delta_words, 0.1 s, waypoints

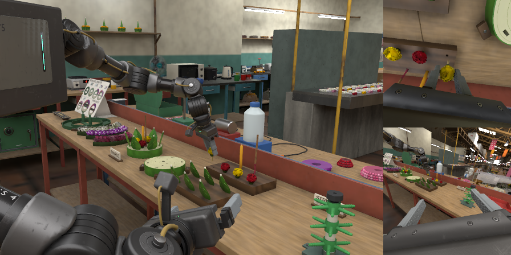R 24 275 563, 37 7 93, 88 -35 -33, 110. L 91 432 1417, 30 94 16, -47 0 88, 34. Camera 1397, 0 23 97, 100 -1 0

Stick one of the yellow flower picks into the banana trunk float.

R left 1 cw 1 L left 20 up 13 away 4 tipaway 0 close 1
